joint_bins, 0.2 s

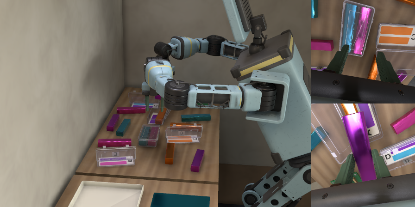R joints 123 31 -91 79 -87 93 -39, 595 -190 147, -1 -1 -100, 100 -5 -1, 35. L joints 121 26 -85 88 92 -97 -18, 546 114 159, -1 1 -100, -99 -17 1, 55. Torso joints 387. Base. Camera -27 1970 950, 27 -89 -37, -96 -29 0

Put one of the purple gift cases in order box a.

127 107 129 122 128 128 156 75 128 128 128 128 128 128 128 127 128 128 128 128
